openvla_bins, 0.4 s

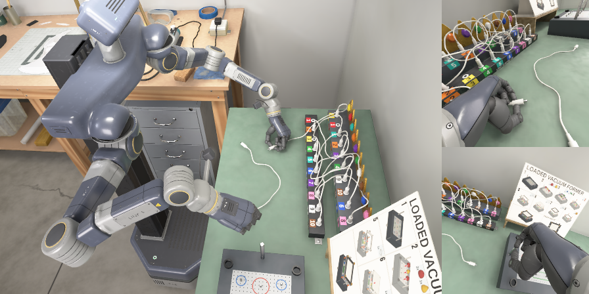R 59 183 868, 19 44 88, 94 18 -29, 0, tips 18 36 106, 18 57 108, 6 44 75, -10 40 66, -22 39 60. L 214 10 1350, -24 87 43, -72 -46 51, 1, tips 18 -33 106, 19 -56 107, 7 -43 72, -10 -40 64, -21 -39 58. Base. Camera 1032, -11 -66 -74

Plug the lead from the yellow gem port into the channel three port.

128 128 128 128 128 128 0 128 128 128 128 128 128 128 128 128 128 128 128 128 128 128 126 117 116 128 128 128 0 127 130 129 128 126 130 128 128 126 128 128 125 129 127 127 128 128 128
